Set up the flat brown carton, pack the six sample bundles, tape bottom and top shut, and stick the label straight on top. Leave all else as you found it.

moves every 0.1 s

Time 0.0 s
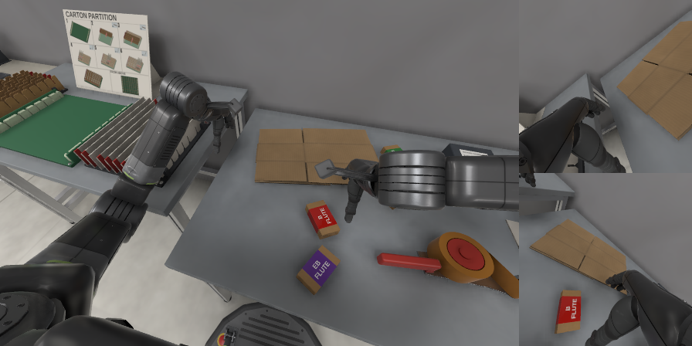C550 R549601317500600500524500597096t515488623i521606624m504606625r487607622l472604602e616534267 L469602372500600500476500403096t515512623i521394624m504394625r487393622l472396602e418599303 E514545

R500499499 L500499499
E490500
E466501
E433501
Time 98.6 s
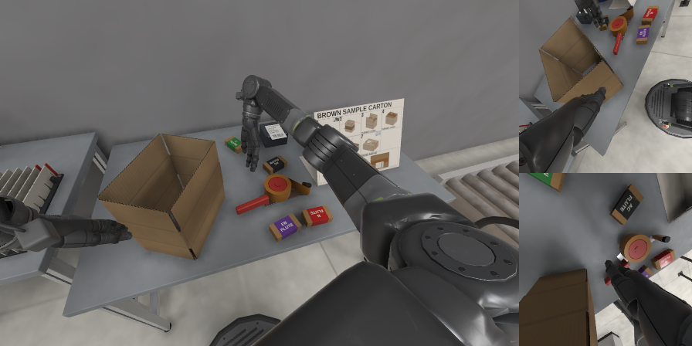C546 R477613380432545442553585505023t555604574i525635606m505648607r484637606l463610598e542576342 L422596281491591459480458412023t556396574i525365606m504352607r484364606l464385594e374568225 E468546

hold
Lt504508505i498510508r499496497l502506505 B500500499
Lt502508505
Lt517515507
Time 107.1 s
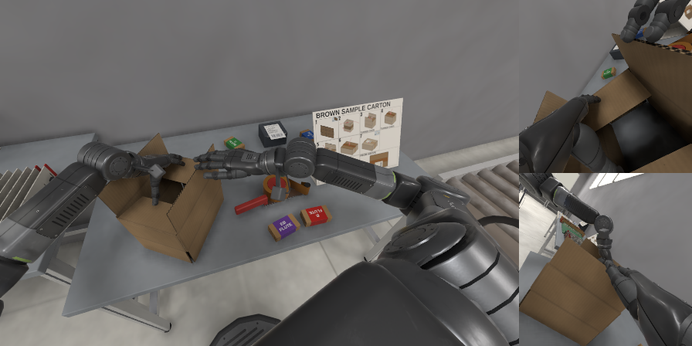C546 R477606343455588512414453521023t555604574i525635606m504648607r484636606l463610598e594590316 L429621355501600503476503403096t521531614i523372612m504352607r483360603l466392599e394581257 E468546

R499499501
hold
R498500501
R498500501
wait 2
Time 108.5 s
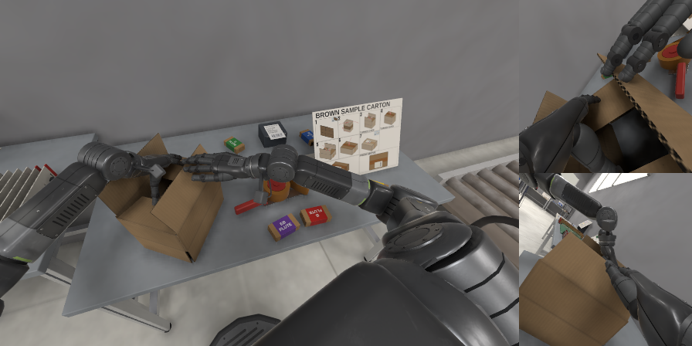C546 R465613347452587512416450520023t555604574i525634607m505650606r483637605l463610598e582600318 L428621355501600503476503403096t520530614i523372612m503352607r483360603l466392599e394581258 E468546

R477520507497500493500i500497502m500495505r500494505 L499500500
R479520506498500494500m499494505r500498501 L499492500
R484518504498501495500 L499476500t486500499i501503502m501500500l504499499
R489516502499501495500m498497502 L500461500498499501500t486500500i501504503
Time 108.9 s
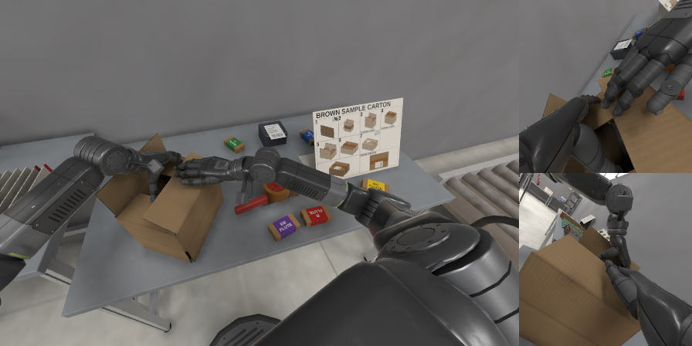C547 R458620348456589511413455521020t555604574i525632608m505646609r484633608l463610598e573604319 L429617354501600501476501403096t518529614i523375614m504352607r483360603l467392599e394578258 E468546

R492519501499500495500i499498502m498500499 L501448500
R493523500499500496500m498503497r500499501 L499442499500500499500t494501499i500499500l501500501
R495524500499500496500m500505495 L486448496499500496500t499507496
R496523499499500496500i499496503m501503498r500498502 L470460494498500493500t501507496l499500500
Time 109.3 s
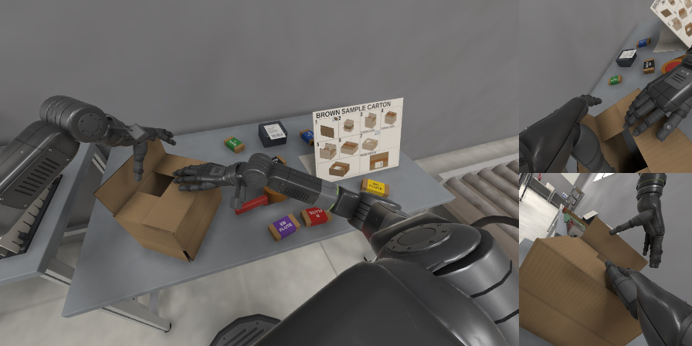C547 R455628349459591510412458521022t555604574i525634608m503648607r483634607l463611598e569607318 L427595354502600500477500403096t506524617i524376615m504352607r483360603l470391599e393568260 E468546

R497520499i500496503l500499501 L454477493497500488500l499499499
R499522499m501499502l500497502 L443492492496500485500
R500524498i500492507r500493506l500497502 L437500492496499484500t501502499
R501525498 L443501493496500485500
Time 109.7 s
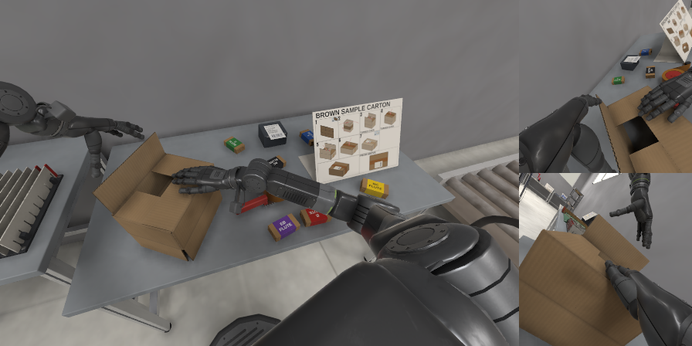C546 R454630350457589513413455520025t555604574i525638603m504649607r483638604l463615594e569608318 L409589352519598496477500403096t508530614i524376615m504352607r483360603l469390598e389566257 E468546

R501524498i500489509m501499501 L463501496498500490500
R502522498495500492500m501498501 L487501499
Rl501493506 Le498498499
Rm502498501 L500500501
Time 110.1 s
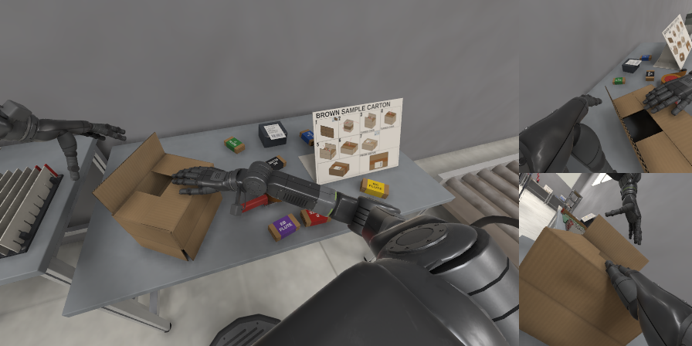C546 R453631350455588514414453520026t555604574i524640601m504650606r483640603l463617592e569609317 L397589350531595493477501403096t508529614i524376615m504352607r483360603l469390598e388565257 E468546

Rm502496503
Rm501495505
Rm500494506
Rm500494507 L499501502
Rm499494507 L498501503
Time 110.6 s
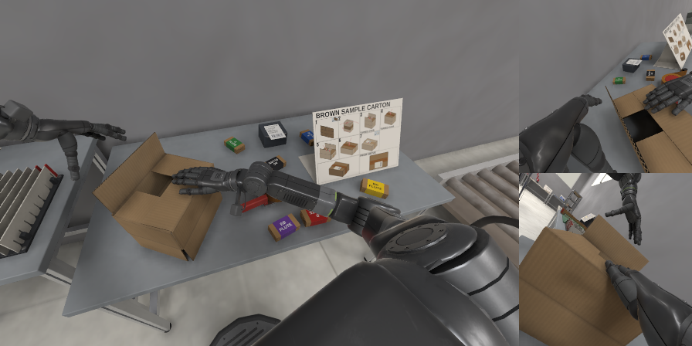C546 R453631350455588514414453520025t555604574i524639602m505649607r483639603l463617592e569609317 L397590350530595493477501403096t508529614i524376615m504352607r483360603l469390598e388564257 E468546

Rm499493507 L497501504
hold
Rm499493506
Rm499496503
Rm499498501
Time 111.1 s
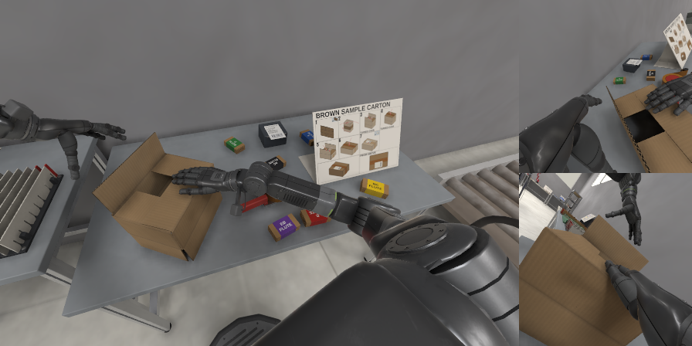C546 R453631350455588514414453520025t555604574i524639602m504649607r483639603l463617593e569609317 L396590351530595494477501403096t508529614i524376615m504352607r483360603l469390598e389564258 E468546

Rm499498500 L501512501
Rm499497501 L503529501
Rm499497503 L508532499
Rm499497504 L514522498
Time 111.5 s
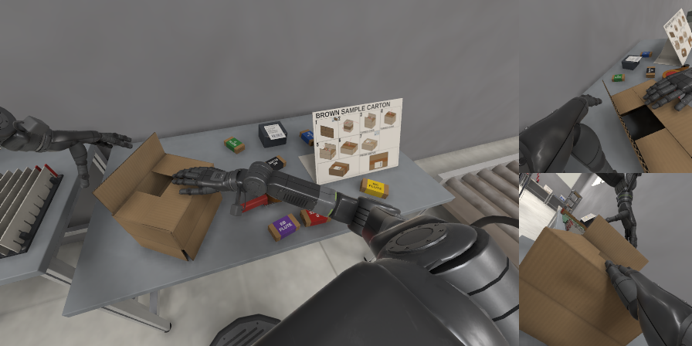C546 R453631350455588514414453520025t555604574i524639602m504648606r483639603l463617592e569609317 L397597351530595493477501403096t508529614i524376615m504352607r483360603l469390598e389569257 E468546

Rm500495506 L519510496
Rm500495506 L522503496
Rm501494506 L522502496
L522505496i501496497e497505494
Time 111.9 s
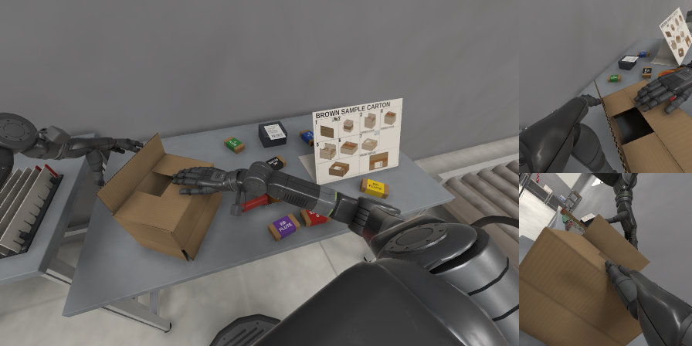C546 R453631350455588514414453520025t555604574i524639602m504649607r483639603l463617593e569609317 L407601348530595494477501403096t508529614i521376615m504352607r483360603l469390598e388574254 E468546

Rm502494506 L523510495i504494496
R501520498m502494506 L525515495i507494496
R501518498m502494505 L525521496i511495496
R501516499m502498501 L524525497i512496496
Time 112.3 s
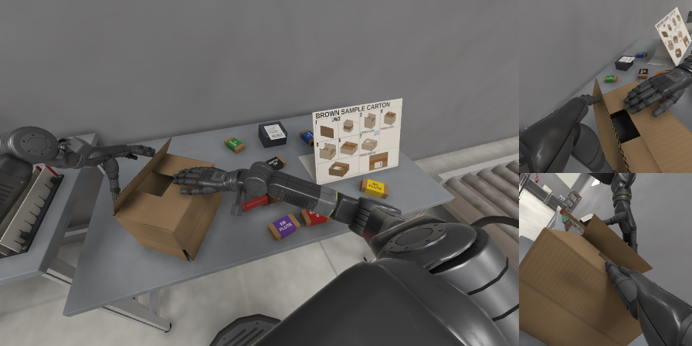C546 R454631350455588514414453520024t555604574i524638603m504648608r483638604l463616593e570609317 L416606346530595495478502402096t508530614i523370611m504352607r483360603l469390598e387578251 E468546

R500514499m502502497 L520528498t501501499i512498498
R500512499m501502497 L515528498i508497497
R500511499m500501497r500491507 L504512500
R500510499m499500500 L490487502t500496503i502499499
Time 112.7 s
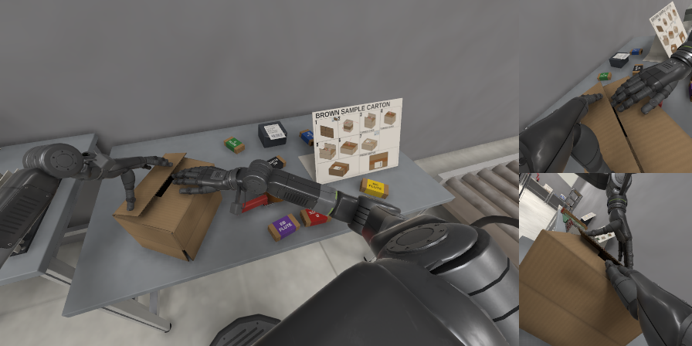C546 R454630350456589513413455520025t556604574i525637604m506649605r483637605l463615594e569608317 L422613345530595493477500403096t507532612i534368609m504352607r483360603l469390598e389582250 E468546

R502503498m499499501 L481471504t495494503
R504493497496500492500m499499502 L477469505t493495502i502500499
R507480497496500492500 L478475506t497498500i503500499
R510467497497500493500i500495504 L479481505t503502500i503499498
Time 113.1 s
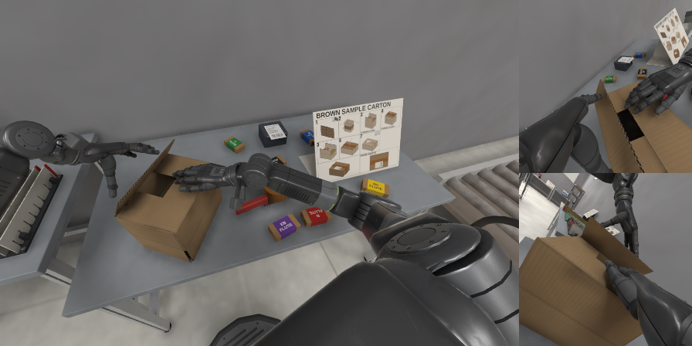C546 R455627349460591511411459521021t555604574i524632608m505648606r483632609l463611598e570606319 L415603346530595493477500403096t502527614i536369609m504352607r483360603l469390598e388576251 E468546

R512458496498500495500i500498502r500498501 L481485503t506503500
R512456495499500496500r500499500 L482486503500500500500
R509466496499500497500i500498501r500499501 L487490502
R504484498 L494496500
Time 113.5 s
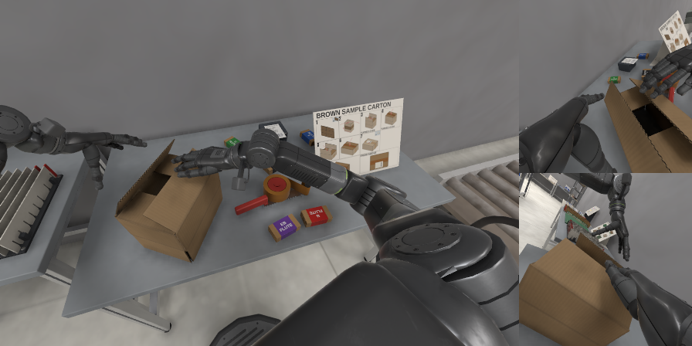C547 R461610347466594509409465522020t555604574i524629611m505648607r483630611l463610598e571599324 L406597348531595493477500403096t508526616i538370610m504352607r483360603l469390598e388571254 E468546

Lt500504497
hold
hold
hold
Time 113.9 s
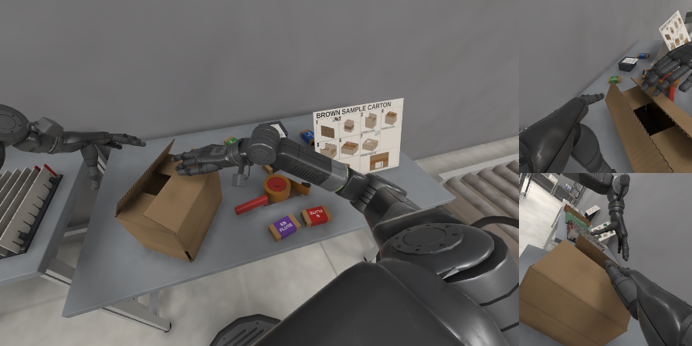C547 R461609347467594508409466522019t555604574i524627612m505648607r483629612l463610598e571598325 L406597348530595493477500403096t508530613i538370610m504352607r483360603l469390598e388571253 E468546

hold
R500499497 L501499497
L501498496
hold
hold
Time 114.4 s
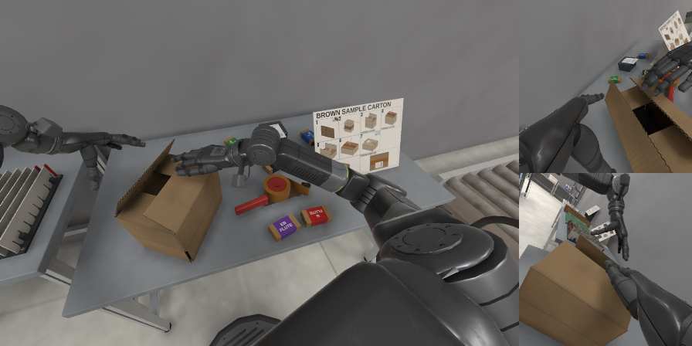C547 R461609347467594508409466522019t555604574i524627612m505648607r483629612l463610598e571598325 L406597347530595493477500403096t508530613i538370610m504352607r483360603l469390598e388571253 E468546

R500499499
hold
L500484499
L500461499
L500459499e499477506
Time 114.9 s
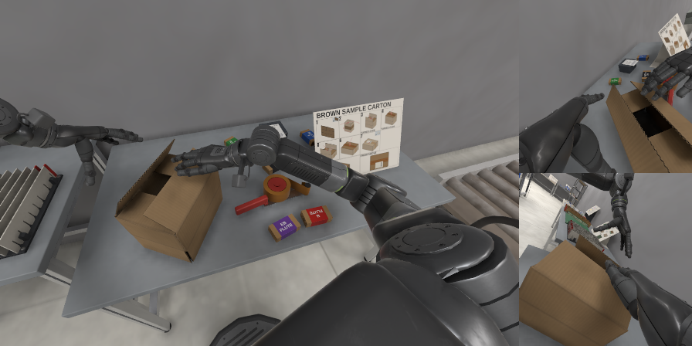C547 R461609347467594508409466522019t555604574i524627612m505648607r483629612l463610598e571598325 L406589347530595493477500403096t508530613i538370610m504352607r483360603l469390598e388568254 E468546

L500478499e499485503
hold
hold
hold
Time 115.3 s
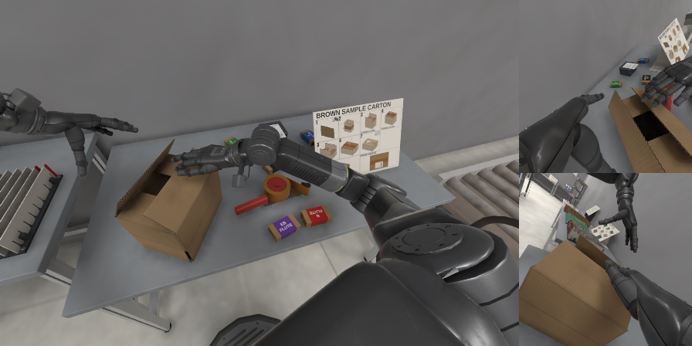C547 R461609347467594508409466522019t555604574i524627612m505648607r483629612l463610598e571598325 L406584348530595493477500403096t508530613i538370610m504352607r483360603l469390598e387564255 E468546

B501497499
L501499498 B502490494
B504479488
B506467482
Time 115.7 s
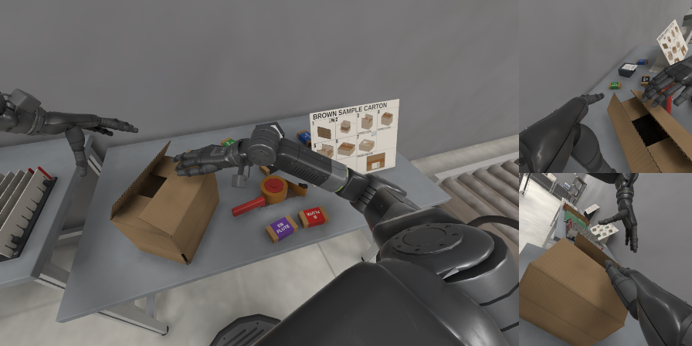C546 R461609347467594509409466522019t555604574i524627612m505648607r483629612l464610598e573599326 L406584348531595493477501403096t508530613i538370610m504352607r483360603l469390598e389564256 E468546

B508457477
B509450472
B510444469
B510439466
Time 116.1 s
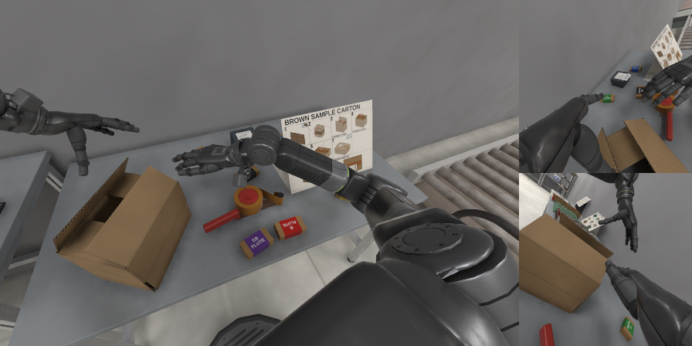C547 R461609347467594508409466523019t555604574i524627612m505648607r483629612l464610598e572598325 L407584348530595493477500403096t508530613i538370610m504352607r483360603l469390598e388564255 E468546

B510439466
B511439466
B511441467
B509444469
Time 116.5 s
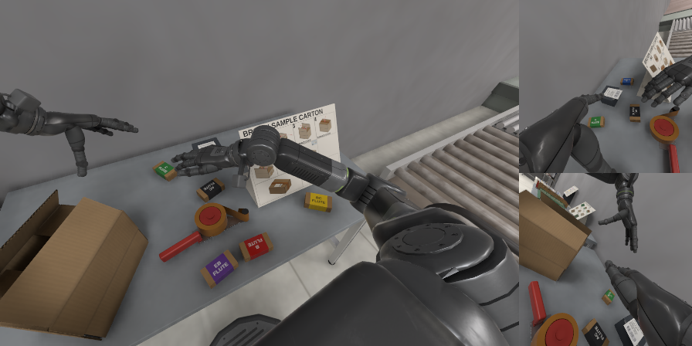C547 R461609347467594508409466522019t555604574i524627612m505648607r483629612l464610598e571598324 L406584347530595493477500403096t508530613i538370610m504352607r483360603l469390598e387564254 E468546

B508451473
B507459477
B506469482
B504479488
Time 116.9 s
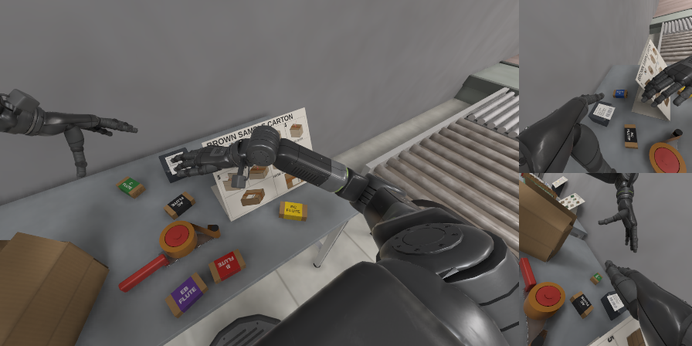C547 R460609346467594508409466523019t555604574i524627612m505648607r483629612l464610598e570599324 L406584347530595493477500403096t508530613i538370610m504352607r483360603l469390598e386564253 E468546

hold
hold
hold
hold
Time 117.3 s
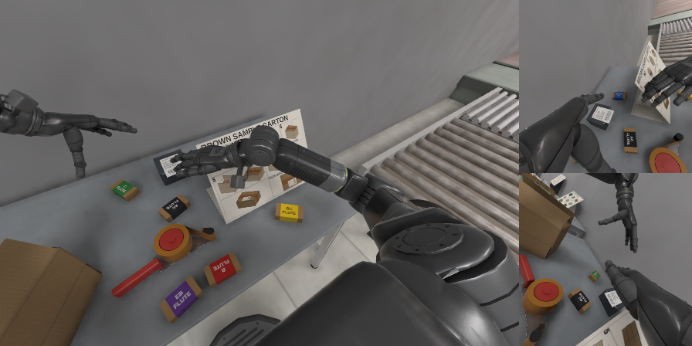C547 R460609346467594508409466522019t555604574i524627612m505648607r483629612l464610598e570599324 L405584347530595493477500403096t508530613i538370610m504352607r483360603l469390598e386564253 E468546

hold
hold
hold
hold
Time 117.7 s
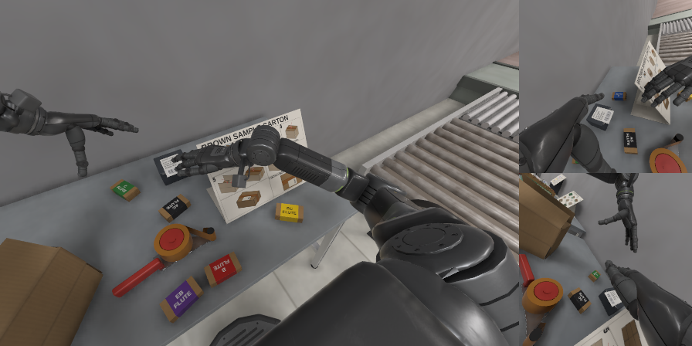C547 R461609347467594508409466523019t555604574i524627612m505648607r483629612l464610598e571598324 L406584347530595493477500403096t508530613i538370609m504352607r483360603l469390598e387564254 E468546

hold
hold
hold
Ll501500501
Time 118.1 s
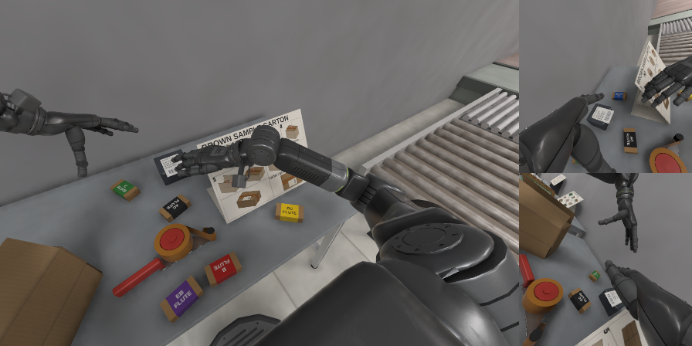C547 R461609347467594508409466522019t555604574i524627612m505648607r483629612l464610598e571598325 L406584347530595493477500403096t508530613i538370609m504352607r483360603l469390598e387564254 E468546

Lt502502500i497496497m500502501
Lt504504497i490498498m500507502r501502500l500498499
Lt504506494i489499498m500511502r503505501l500493494
Lt503507492i488503499m500510499r504506501l500488489
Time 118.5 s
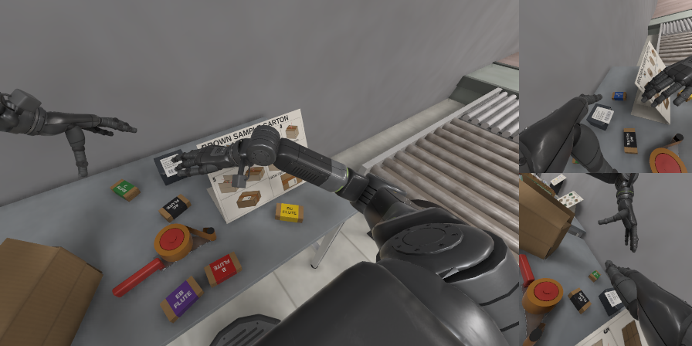C547 R461609347467594508409466522019t555604574i524627612m505648607r483629612l464610598e571598325 L406584347530595493477500403096t511532612i529369610m504359610r484363604l470388597e387564254 E468546

Lt501504495i492502498m500510498r503506500l500487487
Lt503502497
hold
Li499499499l500498497
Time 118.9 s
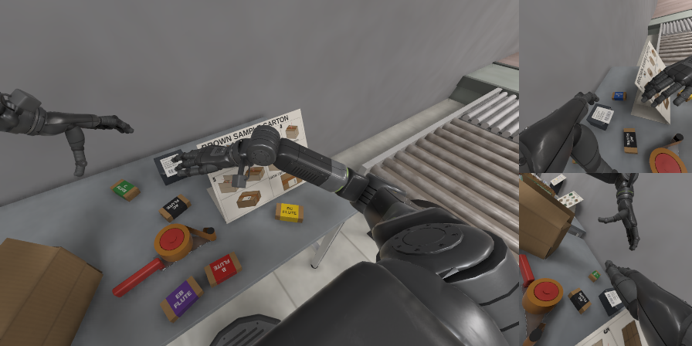C547 R461609347467594508409466522019t555604574i524627612m505648607r483629612l464610598e571598325 L406584347530595493477500403096t515536606i521371608m504369608r487369604l470376585e387564254 E468546

L502505497500505502500
L508519491499516506500
L513532486499525510500
L514536484500529510500
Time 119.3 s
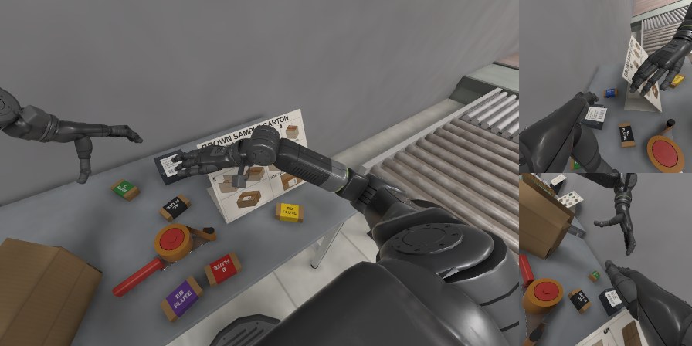C547 R461609347467594508409466522019t555604574i524627612m505648607r483629612l464610598e571598325 L409592344520597487458497409096t515536606i521370607m504369608r487369604l470377586e389566256 E468546

L514535484500530509500
L514533484500531508500
L514532483501531506500
L514530483502531504500
